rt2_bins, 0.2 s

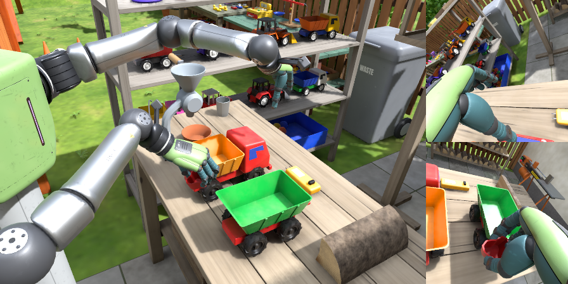R 496 184 194, 7 24 -97, 95 27 13, 31, tips 16 20 124, 21 60 126, 4 72 125, -13 61 121, -27 63 109. L 628 513 298, 3 17 -99, -17 -97 -17, 93, tips 15 8 124, 21 -101 126, 4 -100 126, -13 -101 121, -28 -100 104. Camera 778 -416 731, -31 77 -55, 93 38 0

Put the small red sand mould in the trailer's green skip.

0 154 130 141 123 127 165 211 128 127 129 128 128 128 128 128 128 128 128 128 128 128 128 128 128 128 128 128 128 7 128 128 128 128 128 128 128 128 128 128 128 128 128 128 128
